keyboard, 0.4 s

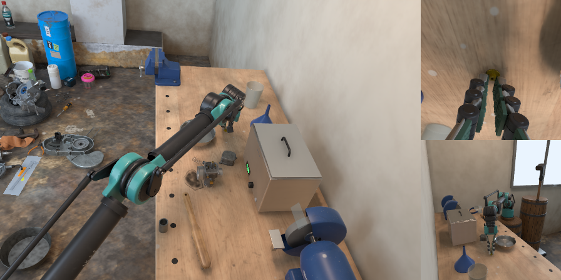R 186 878 1084, 8 89 44, -98 0 19, 8. Camera 903, 9 66 74, 99 -13 0

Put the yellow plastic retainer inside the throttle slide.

> r5 x3
